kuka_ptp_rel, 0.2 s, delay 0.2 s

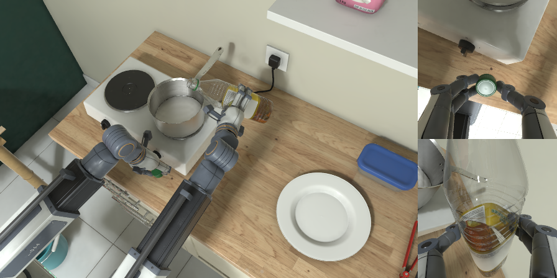R joints 0 101 173 40 -39 -9, 842 -76 205, 86 40 -32, 47 -38 80, 74, tips 0 -46 145, 12 43 146, -12 46 147. L joints -16 109 82 1 -96 125, 562 24 88, 21 -8 -97, 32 -94 14, 26, tips 0 22 145, 12 -22 146, -12 -22 146. Torso joints 566. Camera 307 -434 1067, 38 34 -86, 57 -82 -7

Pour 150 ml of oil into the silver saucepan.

R: PTP_REL {A1 -0.76, A2 0.14, A3 2.7, A4 -2.23, A5 0.66, A6 1.00}
R: GRIP(59.0)
L: PTP_REL {A1 -0.02, A2 -1.81, A3 -3.7, A4 0.00, A5 1.81, A6 0.02}
L: GRIP(11.4)
